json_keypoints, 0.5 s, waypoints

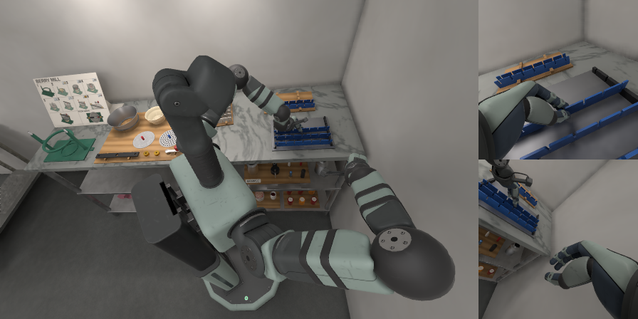R 483 -134 183, 14 9 -99, 85 49 17, 14, tips 13 26 105, 20 53 106, 5 52 106, -9 34 55. L 582 212 37, 46 -33 -83, -49 -87 7, 3, tips 12 -30 105, 20 -44 106, 6 -47 106, -8 -34 53. Base. Camera 20 -328 862, 21 55 -81, 85 -51 -13
{"right": {"points": [465.4, -144.4, 301.4, 468.2, -142.5, 180.3, 497.1, -125.7, 186.0], "thumb": [12.6, 26.0, 104.9], "index": [20.0, 52.6, 105.6], "middle": [5.0, 52.3, 105.5], "ring": [-8.6, 34.0, 55.4]}, "left": {"points": [527.1, 251.2, 136.5, 576.5, 202.1, 38.1, 587.8, 222.0, 36.6], "thumb": [12.1, -30.1, 105.5], "index": [19.9, -43.9, 106.0], "middle": [5.9, -47.4, 106.0], "ring": [-8.3, -34.1, 52.7]}, "base": [0.0, 0.0, 0.000]}

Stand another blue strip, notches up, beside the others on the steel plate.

{"right": {"points": [464.6, -144.9, 301.8, 467.4, -143.0, 180.7, 496.5, -126.2, 186.4], "thumb": [11.9, 26.1, 105.0], "index": [20.0, 52.7, 105.6], "middle": [4.9, 51.8, 105.5], "ring": [-8.7, 33.9, 54.7]}, "left": {"points": [542.4, 290.3, 180.0, 589.2, 236.0, 82.1, 607.2, 266.4, 80.3], "thumb": [12.2, -25.3, 104.4], "index": [20.0, -52.4, 105.7], "middle": [5.8, -52.8, 104.8], "ring": [-8.3, -34.0, 55.6]}}
